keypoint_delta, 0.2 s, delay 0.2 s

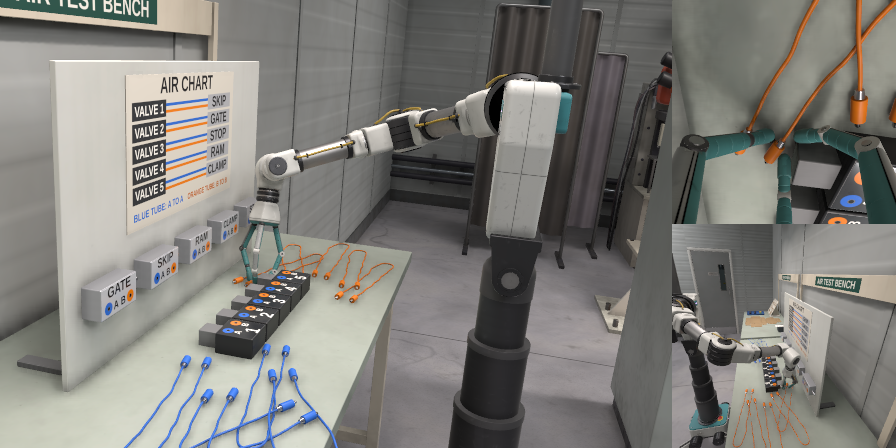R -163 592 1580, -6 95 -30, 82 -12 -55, 25, tips 0 -19 200, 16 10 199, -16 10 200. Base. Camera 607, 2 26 97, 100 -7 0

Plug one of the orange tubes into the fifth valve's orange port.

R500503500514498491489502508t500508500i494495501m506496500 B500500500
